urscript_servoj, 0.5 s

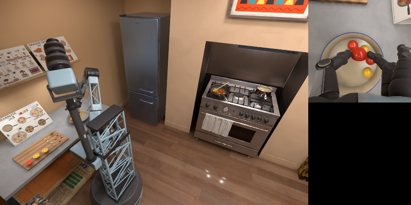R joints 51 40 31 108 16 40 -34, 678 -160 108, 18 46 -87, 98 -9 15, 43, tips 0 -36 176, 30 110 168, 0 31 178, -30 110 168. Torso joints 489. Base. Camera -881 619 1288, 41 -71 -57, -87 -50 0
servoj([0.8858, 0.6905, 0.5483, 1.8765, 0.2733, 0.7059, -0.5969])
rq_move(182)
set_thumb([0.000, -0.036, 0.176])
set_index([0.030, 0.110, 0.168])
set_middle([0.000, 0.031, 0.178])
set_ring([-0.030, 0.110, 0.168])
set_torso([0.489])
set_base([0.000, 0.000, 0.0000])

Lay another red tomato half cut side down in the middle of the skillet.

servoj([0.9878, 0.7302, 0.4970, 1.8000, 0.2885, 0.7207, -0.6223])
rq_move(207)
set_thumb([0.000, -0.032, 0.175])
set_middle([0.000, 0.025, 0.176])
